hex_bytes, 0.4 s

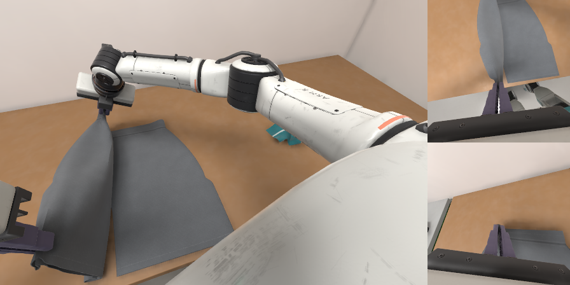R -351 410 498, -51 77 38, 86 45 23, 6. L -261 321 83, -5 99 16, 96 0 27, 5. Base. Head -36 49. Camera 1328, 0 75 66, 100 0 0

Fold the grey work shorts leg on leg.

7BF78B8238227EC7EAF417D67CA7F680D8047D4FFF8018007E8800800
